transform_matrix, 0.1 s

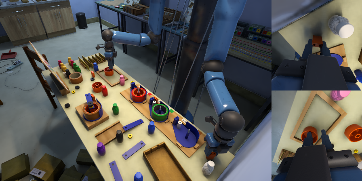R 369 -334 92, 0 1 -100, 72 69 1, 29. L 354 478 30, 0 0 -100, 82 -58 0, 27. Base. Camera 829 532 694, -47 -59 -66, -78 62 0
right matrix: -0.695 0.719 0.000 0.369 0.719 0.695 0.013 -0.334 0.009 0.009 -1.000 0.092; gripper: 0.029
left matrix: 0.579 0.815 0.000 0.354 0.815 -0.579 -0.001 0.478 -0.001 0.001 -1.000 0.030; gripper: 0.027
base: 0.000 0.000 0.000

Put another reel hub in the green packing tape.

right matrix: -0.581 0.814 0.001 0.369 0.814 0.581 0.004 -0.376 0.003 0.003 -1.000 0.083
left matrix: 0.579 0.815 0.000 0.354 0.815 -0.579 -0.001 0.478 -0.001 0.000 -1.000 0.031; gripper: 0.001
